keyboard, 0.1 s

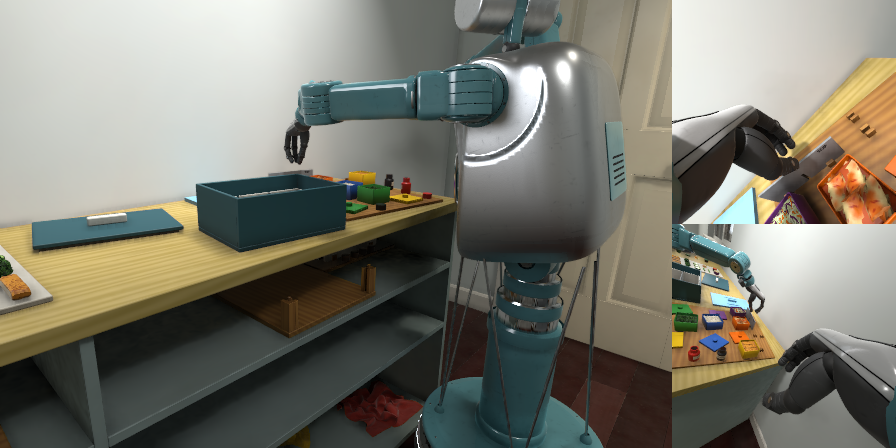R 343 26 1552, -17 95 -27, -98 -15 11, 48, tips 15 15 124, 21 78 126, 4 78 125. L -119 164 1350, -4 100 4, 65 6 -76, 13, tips 15 -33 125, 24 -61 126, 6 -61 126. Base. Camera 1068, 1 27 96, 100 -2 0

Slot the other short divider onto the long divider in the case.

L> f1
